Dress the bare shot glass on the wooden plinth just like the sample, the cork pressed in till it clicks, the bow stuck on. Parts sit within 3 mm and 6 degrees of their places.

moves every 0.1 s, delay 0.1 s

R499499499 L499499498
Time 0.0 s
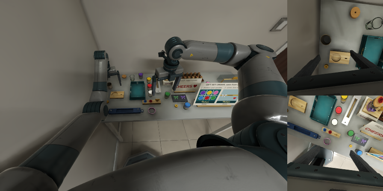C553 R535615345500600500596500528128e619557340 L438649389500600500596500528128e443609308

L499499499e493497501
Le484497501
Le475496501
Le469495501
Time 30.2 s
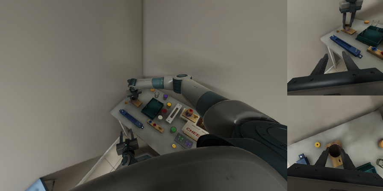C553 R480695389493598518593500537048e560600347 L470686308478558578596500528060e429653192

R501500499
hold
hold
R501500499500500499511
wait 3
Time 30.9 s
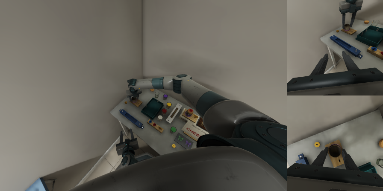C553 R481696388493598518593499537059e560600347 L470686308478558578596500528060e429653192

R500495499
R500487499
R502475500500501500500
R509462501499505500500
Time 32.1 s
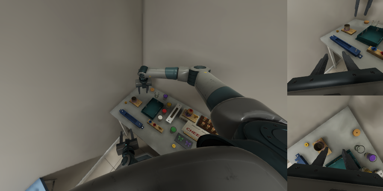C553 R506676395498599511599500514059e579588351 L470686308478558578596500528060e429653192

R566497515494515499500
R566502515494515499500
R562509514494515500500
R553516511495514500500
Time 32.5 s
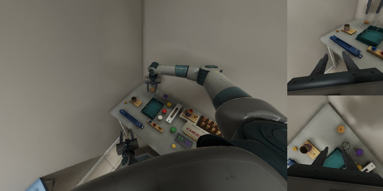C553 R526675399500600505600500498059e591586348 L470686308478558578596500528060e429654192

R540521509496511500500
R524521505498507500500
R512518502499504500500
R504512499
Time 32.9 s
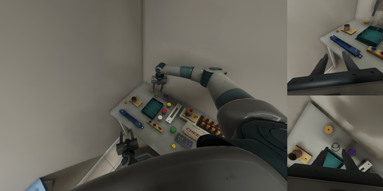C553 R538681402500600500599500486059e596587346 L470686308478558578596500528060e429654192

hold
hold
hold
R499499499
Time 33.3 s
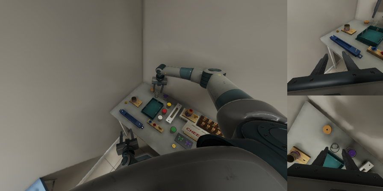C553 R539684402500600500599500485059e596589345 L470686308478558578596500528060e429654192

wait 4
R499498499
hold
hold
R499506499
R498513500
R498519500
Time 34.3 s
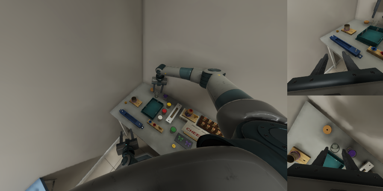C553 R538685402500600500599500485059e596589345 L470686308478558578596500528060e429654192

R499519500
R500515499
R500510499
R499505499
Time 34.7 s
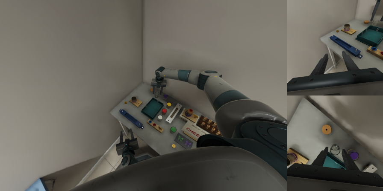C553 R538690402500600500599500485059e593592345 L470686308478558578596500528060e429653192

hold
hold
hold
hold
R500499499500500500481
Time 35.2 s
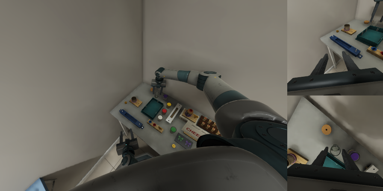C553 R538692403500600500599500485059e593593345 L470686308478558578596500528060e429654192

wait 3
R500499499500500500493
R500499499500500500504
hold
hold
R499494498
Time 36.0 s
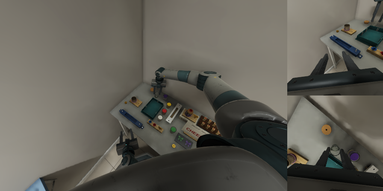C553 R538692403500600500599500485044e593593345 L470686308478558578596500528060e429654192

R499486498
R491473497
R479459494
R462453490
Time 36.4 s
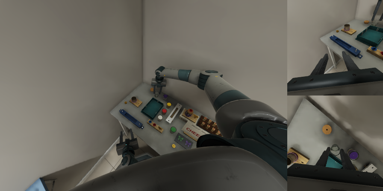C553 R537688402500600500599500485044e594591345 L470686308478558578596500528060e429654192

R448455486
R437463483
R431472481
R428478481
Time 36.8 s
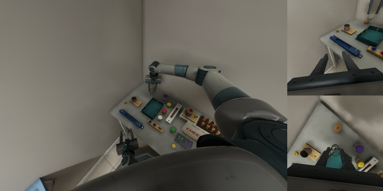C553 R522675399500600500599500485044e589587349 L470686308478558578596500528060e429654192

R427484480
R426488480
R426493480
R430501481
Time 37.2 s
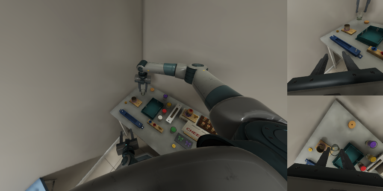C553 R500670393500600500599500485044e575586352 L470686308478558578596500528060e429653192

R439509483
R454515487
R472517491
R487515495
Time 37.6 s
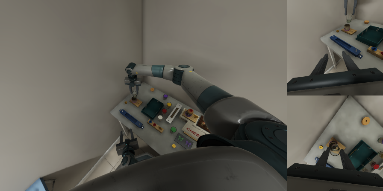C553 R482673389500600500599500485044e558588353 L471686308478558578596500528060e429653192

hold
R500504499
hold
hold
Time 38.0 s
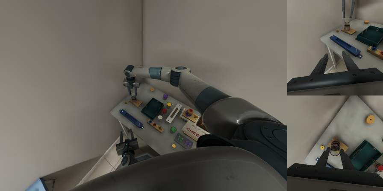C553 R480676388500600500599500485044e555590352 L470686308478558578596500528060e429653192

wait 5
R501499499
hold
hold
R502506499
R503512499501499499500
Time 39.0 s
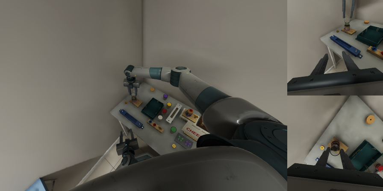C553 R480677388500600500599500485044e555590352 L470686308478558578596500528060e429653192

R503521499
R502525498
R501526498500500500500
R500523499
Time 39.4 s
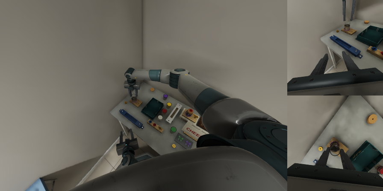C553 R481683388501600500599499486044e554593351 L470686308478558578596500528060e429653192

R500518499
R500514499
R500509499
R500506499
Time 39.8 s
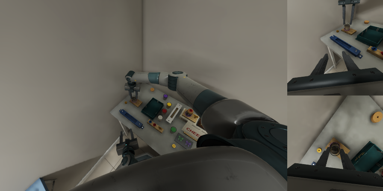C553 R481689388501600500599499486044e552596349 L471686308478558578596500528060e429653192

hold
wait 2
R501498499
hold
hold
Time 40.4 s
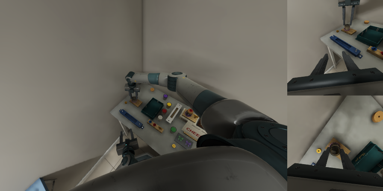C553 R481690388501600500599499486044e551597349 L471686308478558578596500528060e429653192

R499498499
hold
R499499499
hold
hold
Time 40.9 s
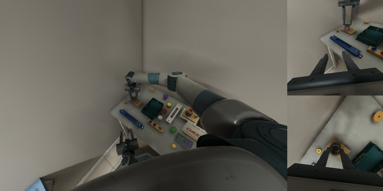C553 R481690388501600500599499486044e551597349 L471686308478558578596500528060e429653192

hold
R499498499
hold
R498498498
hold
R499499499
R500500499
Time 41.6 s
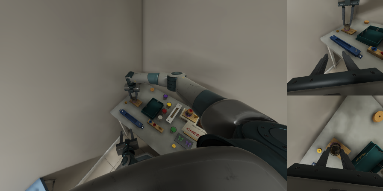C553 R480690388501600500599499486044e551597349 L471686308478558578596500528060e429653192

hold
hold
hold
hold
R500499499500500499513
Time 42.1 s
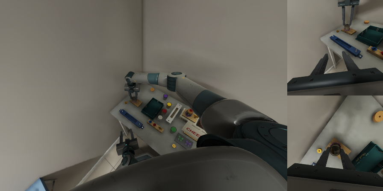C553 R480690388501600500599499486044e551597349 L470686308478558578596500528060e429653192

hold
R500499499
hold
R501497499
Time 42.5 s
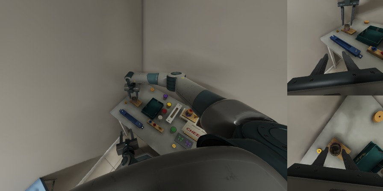C553 R480690388501600500599499486057e550597349 L470686308478558578596500528060e429653192

R501489499
R504479501501501501500
R516470511502505500500
R531467522503510500500e529486508
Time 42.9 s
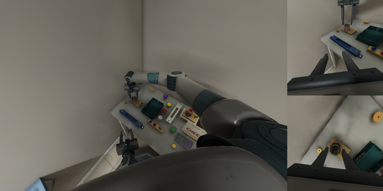C553 R480688388501600501599499486057e551596349 L471686308478558578596500528060e429653192

R545472532503514500500
R554479538503516500500
R558488542503517499500
R560494543504518499500
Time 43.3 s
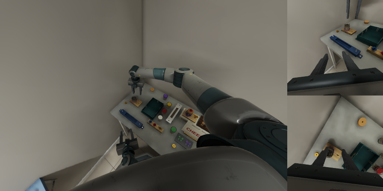C553 R493679398502600504596500472057e564591352 L470686308478558578596500528060e429654192

R560500544504518498500
R560505543504517498500
R559512543504517498500
R556518541504517498500
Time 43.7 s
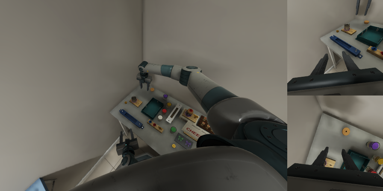C553 R509679410504600506590499457057e569589352 L470686308478558578596500528060e429653192

R548526535504515498500
R537530527503513498500
R523529517503509499500
R512523509
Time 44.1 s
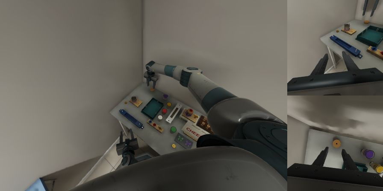C553 R525686421507599509582499442057e569591351 L470686308478558578596500528060e429653192

R505515503
hold
hold
hold
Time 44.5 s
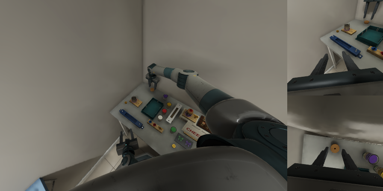C553 R528692424508599510579500439057e566594350 L470686308478558578596500528060e429653192

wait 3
R499498498
hold
R499498499
R499498499
hold
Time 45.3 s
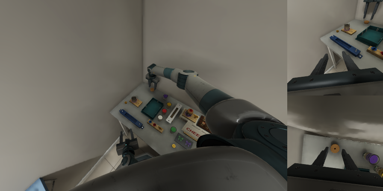C553 R528693424508599510579500439057e566594350 L470686308478558578596500528060e429653192

hold
hold
R500507499
R501515499499501500500
R501520500
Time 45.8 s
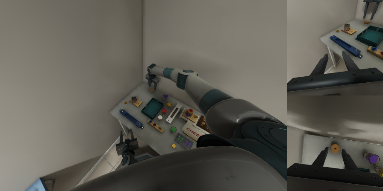C553 R528693424508599510579500439057e565595350 L470686308478558578596500528060e429653192

R500520500
R501516500
R501512499
hold
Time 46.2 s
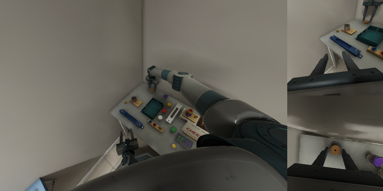C553 R528699424508599509578499438057e558598349 L470686308478558578596500528060e429653192

hold
hold
hold
hold
hold
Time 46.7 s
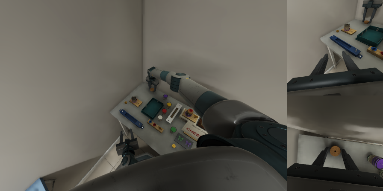C553 R528701425508599509578500438057e556598348 L470686308478558578596500528060e429653192

hold
hold
R501498498
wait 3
R500498498500500500460
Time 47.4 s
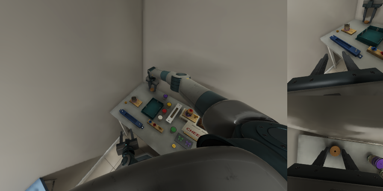C553 R529701425508599509578500438057e556598348 L470686308478558578596500528060e429653192

R500498498500500500460
R500498498500500500460
R500498498500500500490
R500498498500500500490
R500498498500500500490
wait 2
R500497498
R500490498
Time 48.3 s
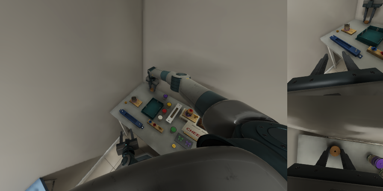C553 R529701425508599509578499438044e557598348 L470686308478558578596500528060e429653192

R498481497
R489466491
R478455482
R465453471
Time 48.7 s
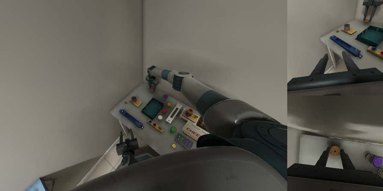C553 R528697424508599509578500438044e561596349 L470686308478558578596500528060e429653192

R454458462
R447466457
R442473454
R440479453e482501500
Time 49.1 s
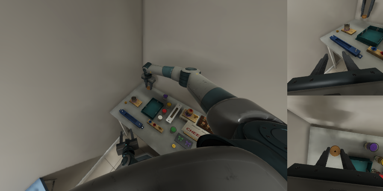C553 R516684415508599510578500438044e568591351 L470686308478558578596500528060e429653192

R439484452
R438489451
R440494452
R445501457
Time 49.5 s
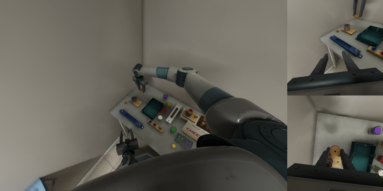C553 R498679401508599509578499438044e562592351 L470686308478558578596500528060e429653192

R454509463
R469514475
R483516486
R494512494
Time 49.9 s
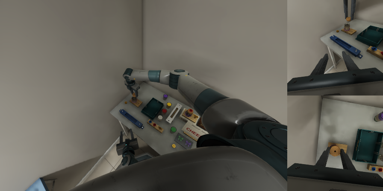C553 R482681390508599509578499438044e553594350 L471686308478558578596500528060e429654192

hold
R500502498
hold
hold
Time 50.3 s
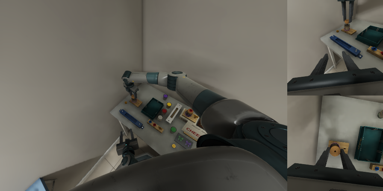C553 R481684388508599509578499438044e551596349 L470686308478558578596500528060e429653192

R500499499
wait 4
R500499500
hold
hold
hold
R501500499501500500500
R501501499
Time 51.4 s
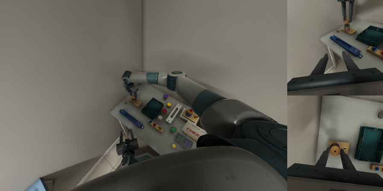C553 R481684389508599509578499438044e551596349 L471686308478558578596500528060e429653192

R501503499
R500504499501499500500
R500505499
R500506499
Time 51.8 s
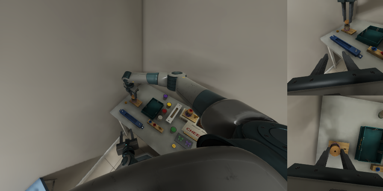C553 R481685389508599510578500438044e551596349 L470686308478558578596500528060e429653192

R500506499
R500506499
R500506499
R500506499
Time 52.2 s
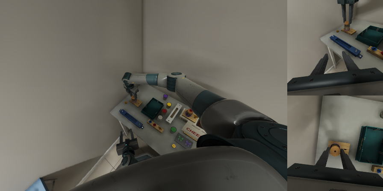C553 R481687389508599510579500439044e550597348 L471686308478558578596500528060e429653192

R500505499
R501504499
hold
R501503499
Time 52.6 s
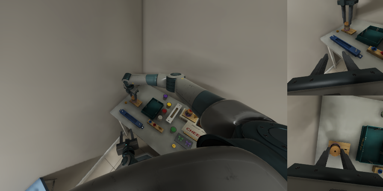C553 R480688389508599510579500439044e550598348 L470686308478558578596500528060e429654192

hold
hold
R500499500
hold
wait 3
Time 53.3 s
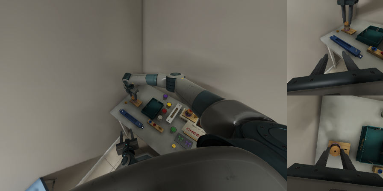C553 R480688389508599510579500439044e549598348 L470686308478558578596500528060e429654192

hold
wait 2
R500499499500500500511
hold
hold
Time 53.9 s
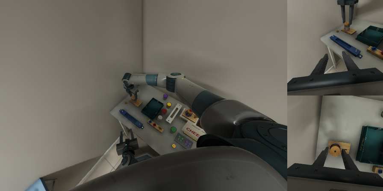C553 R480688389508599510579500439055e550598348 L471686308478558578596500528060e429653192

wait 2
R501498498499500501500
R501497498497500503500
R501495498494500505500
R500494498492500506500
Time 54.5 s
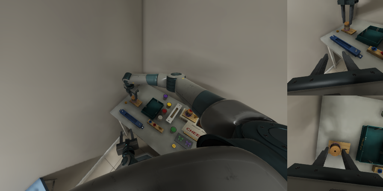C553 R480688389506599508579500439055e550598348 L471686308478558578596500528060e429653192

R500491498493500506500
R500489499495500504500
R501491500
hold
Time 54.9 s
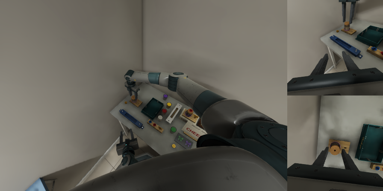C553 R480685388501600501579500439055e553597349 L470686308478558578596500528060e429653192

hold
hold
R500498499500500500460
hold
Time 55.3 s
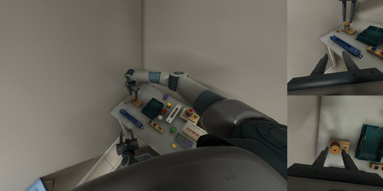C553 R480685389501600501579500439053e553597349 L470686308478558578596500528060e429653192

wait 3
R500500499
R501502499
R501504499
R501507499
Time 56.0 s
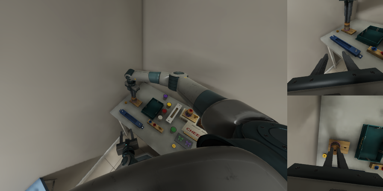C553 R480685389501600501579500439015e553597349 L470686308478558578596500528060e429653192

R500508499
R500509499
R500510499
hold
